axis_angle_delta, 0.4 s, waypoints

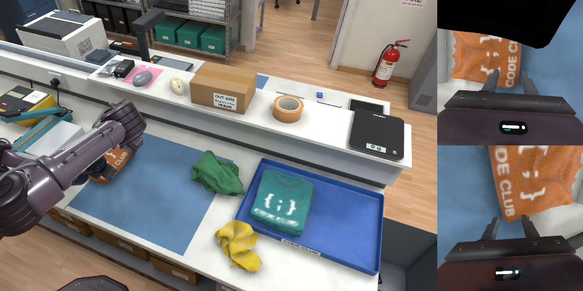R 588 -23 50, 7 34 -94, 5 94 34, 51. L 455 -16 52, 39 30 -87, -5 -94 -34, 49. Base. Camera -63 -734 975, 64 28 -72, 40 -92 -1

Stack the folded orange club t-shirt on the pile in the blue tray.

right position: -0.2 0.4 -2.9; rotation: 0.26 -0.12 0.96 1.4
left position: -0.3 0.2 -2.9; rotation: 0.09 0.15 0.98 1.1
base: 0.0 0.0 0.0
